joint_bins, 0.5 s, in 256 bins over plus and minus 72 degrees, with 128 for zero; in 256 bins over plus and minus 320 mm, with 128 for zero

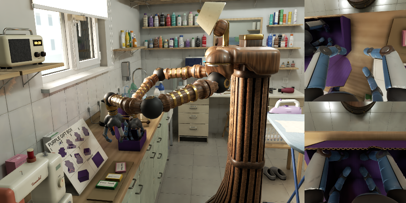R joints 23 86 -112 95 85 -70 28, 650 -25 896, -2 -2 -100, 70 71 -2, 55, tips 0 -41 175, 33 0 174, 0 33 174, -33 0 174. L joints 49 81 -94 97 91 -75 3, 712 183 1005, 1 -28 -96, -72 67 -20, 79, tips 0 49 179, 50 0 179, 0 -49 178, -50 0 179. Torso joints 399. Base. Camera 175 1763 1631, 18 -96 -23, -98 -18 -3

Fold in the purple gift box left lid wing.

128 128 128 128 128 128 128 125 128 122 130 136 128 130 128 138 130 120 128 130 130 129 127 131 128 130 129 103 128 128 128 128 128 128 128 128 128 128 128 128 128 128 128 128
